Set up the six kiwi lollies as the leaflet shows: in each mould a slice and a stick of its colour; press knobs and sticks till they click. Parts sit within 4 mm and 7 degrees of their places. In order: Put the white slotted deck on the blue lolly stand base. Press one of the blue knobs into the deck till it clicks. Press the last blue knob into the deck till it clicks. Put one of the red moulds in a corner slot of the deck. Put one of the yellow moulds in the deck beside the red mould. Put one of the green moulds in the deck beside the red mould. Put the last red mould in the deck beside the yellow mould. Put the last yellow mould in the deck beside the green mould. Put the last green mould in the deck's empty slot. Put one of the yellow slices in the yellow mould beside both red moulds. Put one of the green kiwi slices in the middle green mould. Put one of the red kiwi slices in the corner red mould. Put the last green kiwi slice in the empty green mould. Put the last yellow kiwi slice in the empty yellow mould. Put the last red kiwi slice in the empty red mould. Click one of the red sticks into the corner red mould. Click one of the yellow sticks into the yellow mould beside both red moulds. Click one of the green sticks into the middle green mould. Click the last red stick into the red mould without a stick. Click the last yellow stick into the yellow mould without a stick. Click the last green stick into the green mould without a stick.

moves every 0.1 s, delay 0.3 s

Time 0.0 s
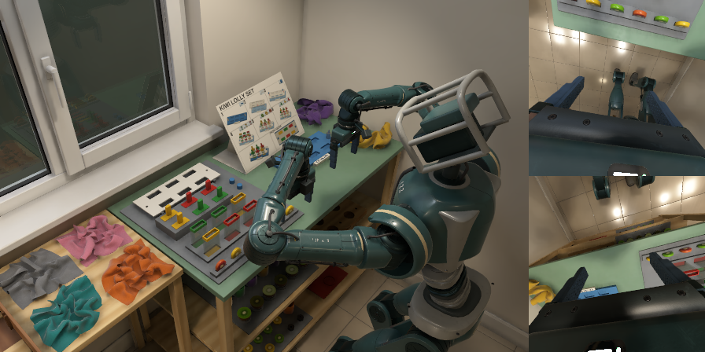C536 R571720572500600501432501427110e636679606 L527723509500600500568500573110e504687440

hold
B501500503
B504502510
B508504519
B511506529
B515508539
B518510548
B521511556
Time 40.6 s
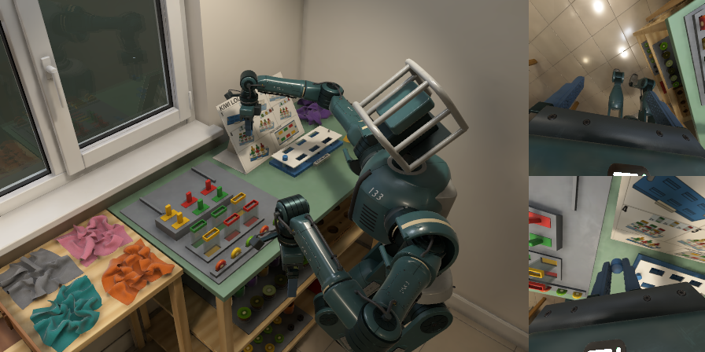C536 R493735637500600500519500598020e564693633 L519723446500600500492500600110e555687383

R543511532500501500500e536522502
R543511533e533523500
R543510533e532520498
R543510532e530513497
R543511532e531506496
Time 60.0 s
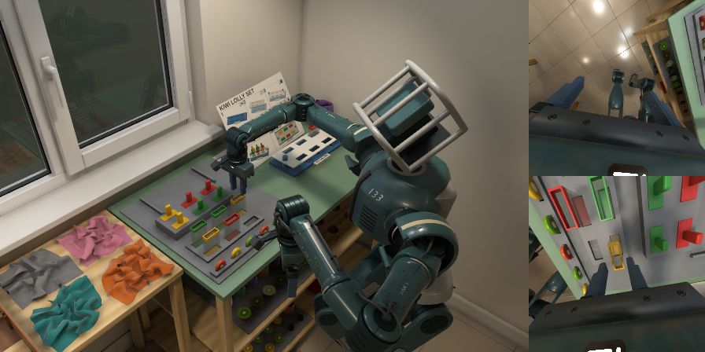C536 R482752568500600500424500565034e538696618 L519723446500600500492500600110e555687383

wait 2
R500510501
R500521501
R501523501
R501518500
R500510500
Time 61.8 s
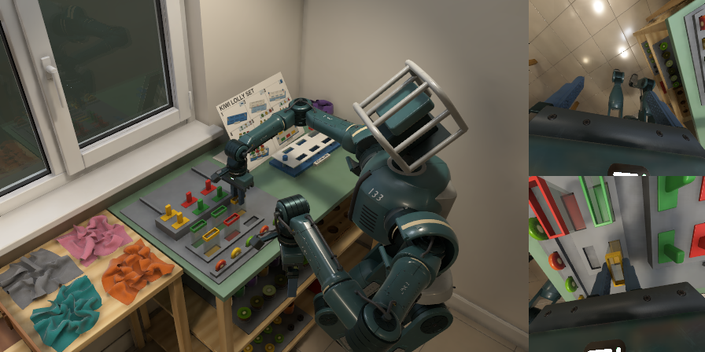C536 R482763568500600500424500565021e537700618 L519723446500600500492500600110e555687383

R515478518
R523487529
R530494538500501500500
R534497542
R535497542
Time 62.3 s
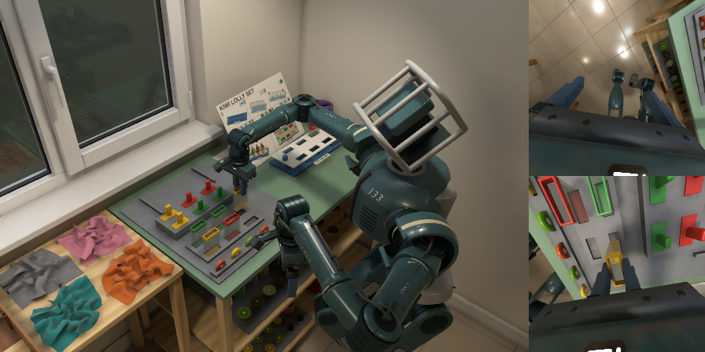C536 R485753572500600500424500565021e541698621 L519723446500600500492500600110e555687383

R534497541
R534497542
R534497542
R534498542500501499500
R534498542
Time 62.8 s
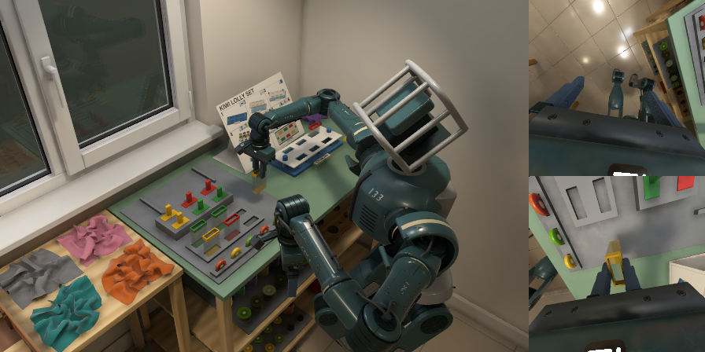C536 R502751593499600500425499566021e565699634 L519723446500600500492500600110e555687383

R535497542
R535497542e547508498
R534498541e544509496
R533498541e539510493
R534498542e536506492
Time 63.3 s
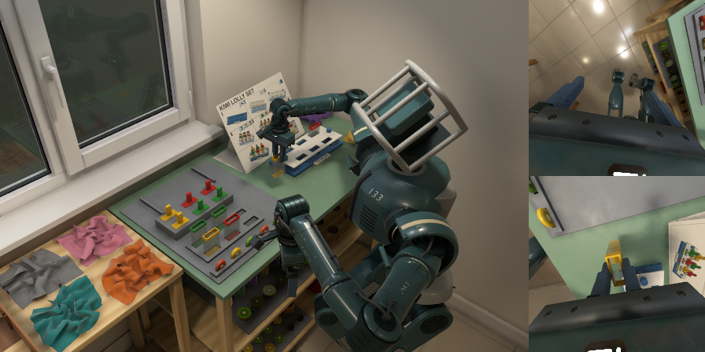C536 R521749615500600500425500566021e592702638 L519723446500600500492500600110e555687383

R534499542500501500500e533503491
R535499542501501500500e530506490
R534497542e527498490
R534498542e523491491
R534498542
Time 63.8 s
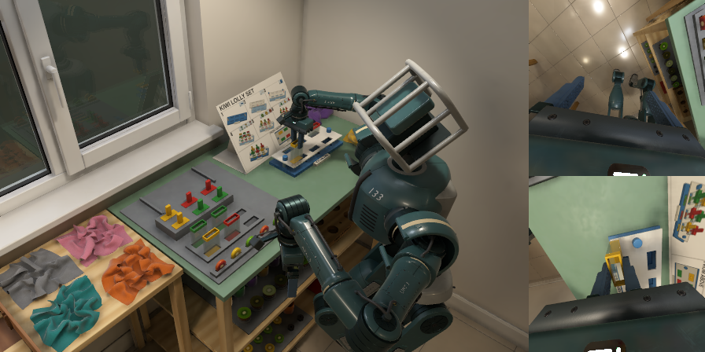C536 R539749638500600499426501567021e613706635 L519723446500600500492500600110e555687383

R534498542
R534499542500501500500
R534499541e509500495
R532499538e504501498
R528501534
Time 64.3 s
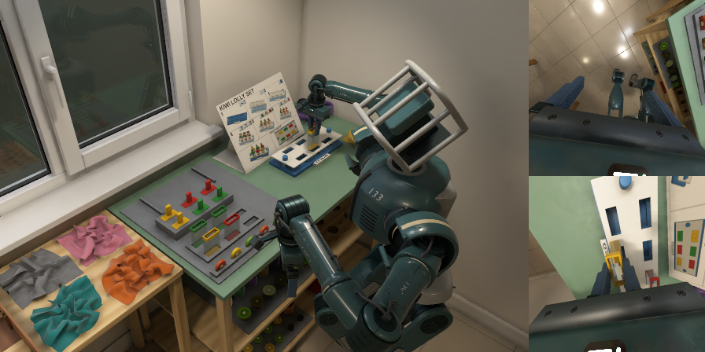C536 R558748660500600500426500567021e625704630 L519723446500600500492500600110e555687383

R519506523
R509510512
R503508504
hold
hold
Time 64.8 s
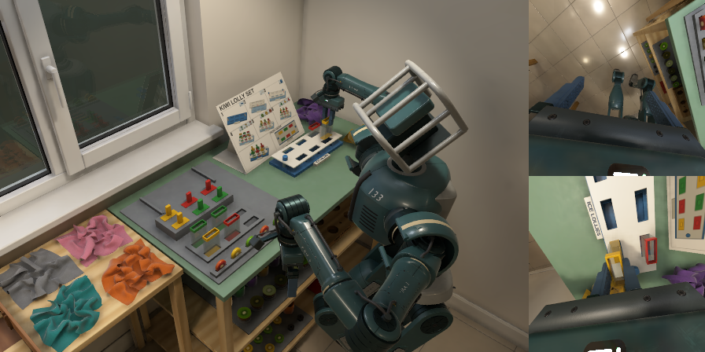C536 R573748678499600499426500568021e627703629 L519723446500600500492500600110e555687383

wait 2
R500501500
R500503500
R500510500
R500517500
R500520500501500500500
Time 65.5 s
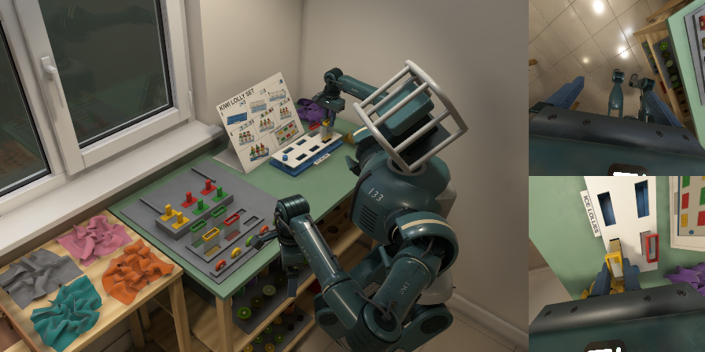C536 R574750679500600499426500568021e627704628 L519723446500600500492500600110e555687383

R500520500e501508499
R500519500
R500516500
R501509500
hold
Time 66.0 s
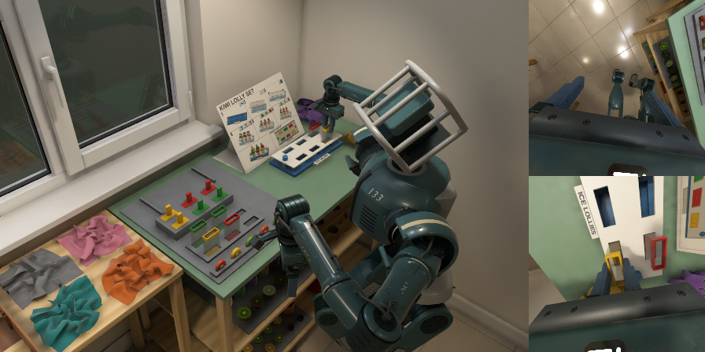C536 R574759679500600500426500568021e628706628 L519723446500600500492500600110e555687383

R500500500
hold
R500500500500500500513
R500500500
hold
hold
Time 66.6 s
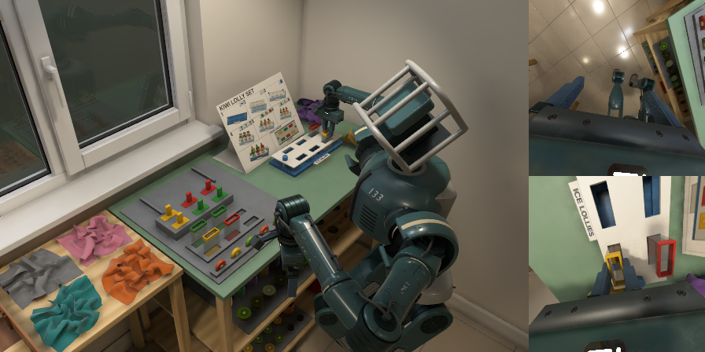C536 R574763679500600500426500568021e628707628 L519723446500600500492500600110e555687383

hold
hold
R500486500
R499472499
R494469493e499494501
R487475485e497498502
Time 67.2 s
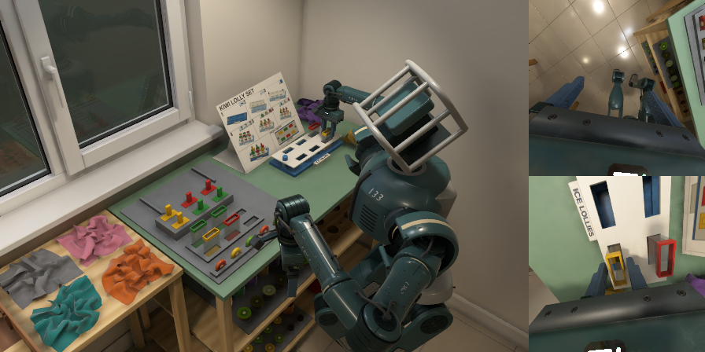C536 R574763679500600500426500568034e628707628 L519723446500600500492500600110e555687383

R478486473
R470496464
R466500459499499500500
R465500458e489501506
R465500458e486502507
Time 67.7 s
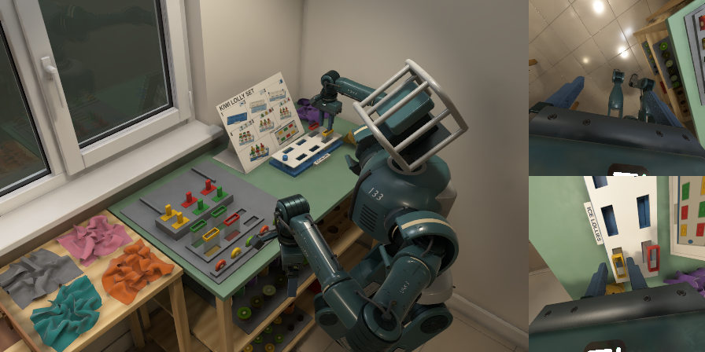C536 R569751673500600501426499568034e628704628 L519723446500600500492500600110e555687383

R465500458e483502508
R465500457e479500509
R465501457e476500510
R465500458
R465500458
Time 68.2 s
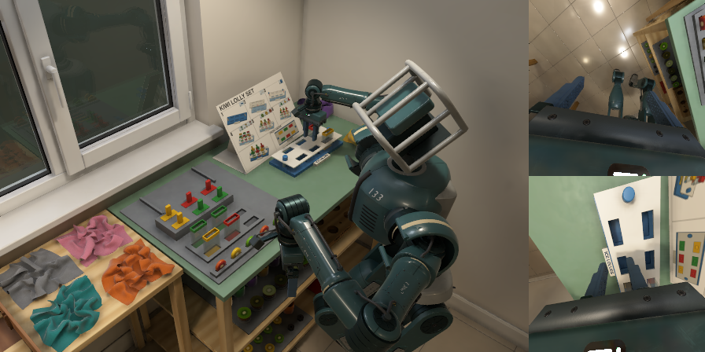C536 R550750651500600500426500567034e622704631 L519722446500600500492500600110e555687383

R465500458
R465500458
R465500458499499500500
R465500458
R465500457
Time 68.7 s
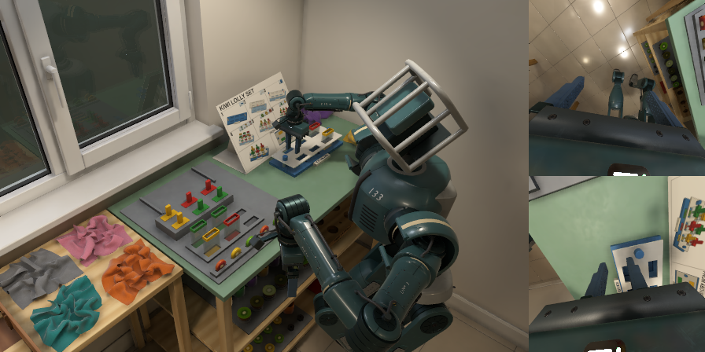C536 R531751628500600500426499567034e605703637 L519723446500600500492500600110e555687383

R465500457500500500500
R465500458
R465500458
R466500458
R466500458e452494481
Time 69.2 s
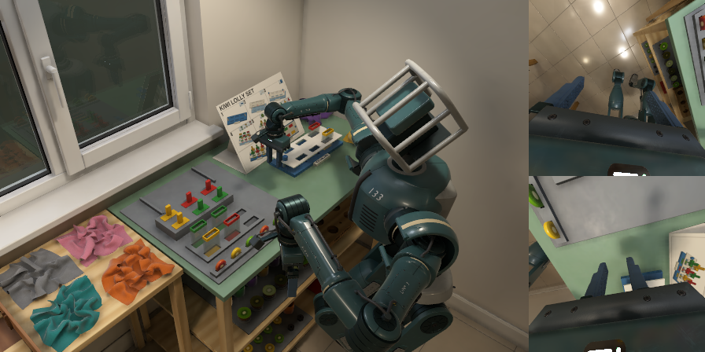C536 R513751606500600500425500566034e580700638 L519723446500600500492500600110e555687383

R465500458500499500500e451493477
R465499458e455495475
R465500458e455497470
R465500458
R465500457
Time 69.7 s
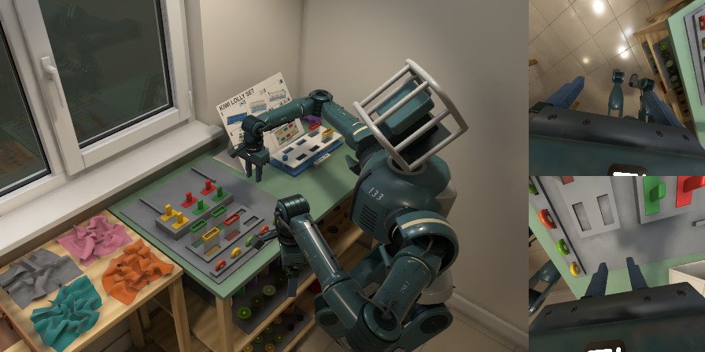C536 R494751583500600500425500566034e552698629 L519723446499600500492500600110e555687383

R466500458
R468501461
R472503466
R481508478
R490511489
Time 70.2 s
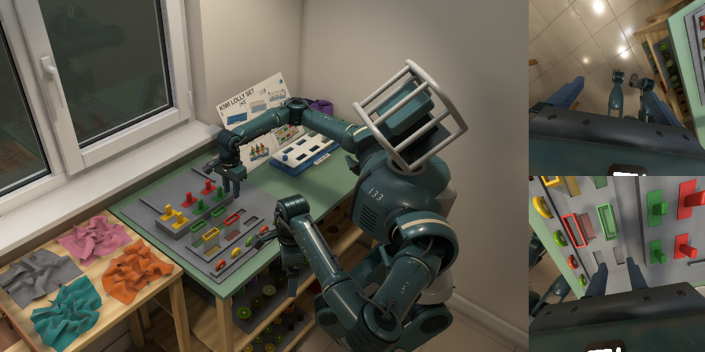C536 R475750560501600500425500566034e530697610 L519723446500600500492500600110e555687383

R496508497
R499503500
hold
hold
hold
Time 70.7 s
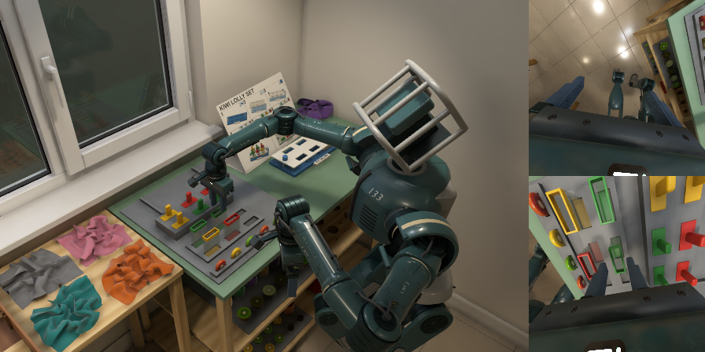C536 R466754550500600500425500566034e522699599 L519723446500600500492500600110e555687383

R500511501
R500521501
R500523501
R500517500
R500510500
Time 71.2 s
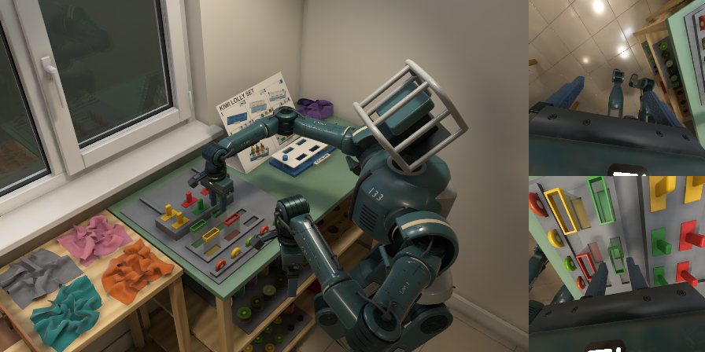C536 R466756550500600500425500566034e522699599 L519723446500600500492500600110e555687383

hold
hold
R500499500500500500466
hold
hold
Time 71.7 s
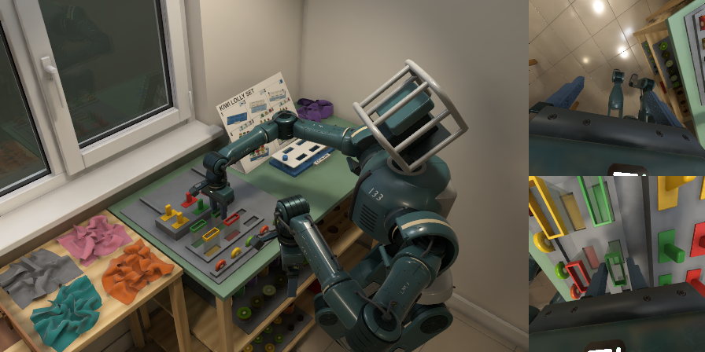C536 R466763550500600500425500566034e522703599 L519723446500600500492500600110e555687383

hold
hold
hold
R500487500
R502476503
R508475513
